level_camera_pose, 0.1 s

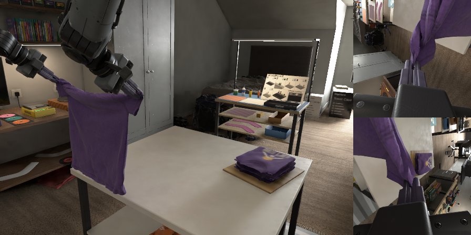R -117 139 706, 45 65 61, 39 -76 52, 4. L -482 139 979, 46 64 61, -38 77 -52, 3. Base. Camera 577, 0 29 96, 100 -1 0
R471535427545565561539424552004 L380535495546564561462577448003 B500500500

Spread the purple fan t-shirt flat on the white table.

R471535427546564562539423552000 L380535495546564562462577449000
